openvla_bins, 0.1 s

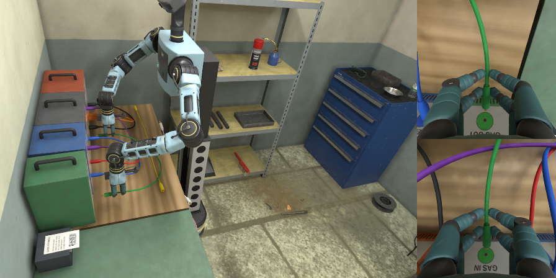R -538 -29 1560, -14 79 59, 34 60 -72, 4, tips 19 -10 130, 19 10 130, -19 13 131, -19 -12 131. L -396 231 1260, -15 79 59, 39 60 -70, 4, tips 18 11 130, 19 -9 130, -19 -13 131, -19 12 131. Base. Camera 1916, 13 -79 -60

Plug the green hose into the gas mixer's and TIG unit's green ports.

128 128 128 128 128 128 0 128 128 128 128 128 128 128 128 128 128 128 128 128 128 128 128 128 128 0 128 132 131 128 123 134 128 123 134 128 134 134 128 128 128
